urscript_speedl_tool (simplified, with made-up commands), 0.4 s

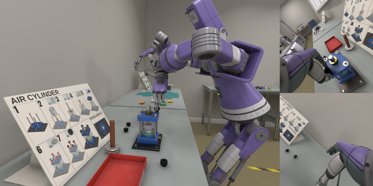R 35 12 1105, 0 100 0, -100 0 2, 96, tips 15 -12 123, 21 106 124, 4 106 125, -13 107 122. L 82 189 765, 0 100 0, 17 0 99, 9, tips 15 -29 124, 16 -62 126, 6 -45 63, -10 -42 56. Base. Camera 350, 0 16 99, 100 0 0

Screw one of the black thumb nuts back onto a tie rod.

right: speedl(in_tool([0.000, 0.000, -0.002, 0.00, 0.00, 0.00]), a=5)
right: rq_move(0)
right: set_thumb([0.000, 0.000, 0.000])
right: set_index([0.000, 0.000, 0.000])
right: set_middle([0.000, 0.000, 0.000])
right: set_ring([0.000, 0.000, 0.000])
left: speedl(in_tool([0.000, 0.000, 0.000, 0.00, 0.00, 0.12]), a=5)
left: rq_move(255)
left: set_thumb([0.000, 0.000, 0.000])
left: set_index([0.000, 0.000, 0.000])
left: set_middle([0.000, 0.000, 0.000])
left: set_ring([0.000, 0.000, 0.000])
set_base([0.000, 0.000, 0.000])
